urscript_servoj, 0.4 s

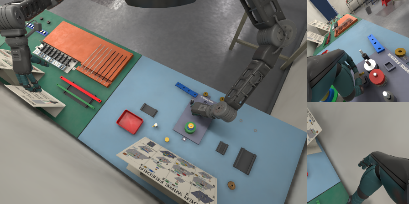R joints -30 59 47 129 66 -80 14, 405 -467 411, 0 0 -100, 100 0 0, 96, tips 15 -12 123, 21 106 124, 4 106 125, -13 107 122. L joints 41 44 -75 79 99 -65 -100, 410 198 48, 0 0 -100, 49 87 0, 4, tips 18 -33 106, 19 -59 108, 6 -44 63, -10 -42 56. Torso joints 526. Base. Camera 751 64 974, -40 -12 -91, -6 99 -10
servoj([-0.5303, 1.0320, 0.8220, 2.2434, 1.1576, -1.3900, 0.2465]) # right
rq_move(0) # right
set_thumb([0.015, -0.012, 0.123]) # right
set_index([0.021, 0.106, 0.124]) # right
set_middle([0.004, 0.106, 0.125]) # right
set_ring([-0.013, 0.107, 0.122]) # right
servoj([0.7102, 0.7600, -1.3061, 1.3736, 1.7312, -1.1294, -1.7464]) # left
rq_move(244) # left
set_thumb([0.018, -0.033, 0.106]) # left
set_index([0.019, -0.059, 0.108]) # left
set_middle([0.006, -0.044, 0.063]) # left
set_ring([-0.010, -0.042, 0.056]) # left
set_torso([0.526])
set_base([0.000, 0.000, 0.0000])

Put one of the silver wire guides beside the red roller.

servoj([0.6867, 0.7658, -1.2843, 1.3606, 1.7653, -1.1148, -1.7913]) # left
rq_move(255) # left
set_thumb([0.019, -0.042, 0.102]) # left
set_index([0.020, -0.049, 0.102]) # left
set_middle([0.007, -0.044, 0.063]) # left
set_ring([-0.010, -0.042, 0.057]) # left
set_base([0.000, 0.000, -0.0002])
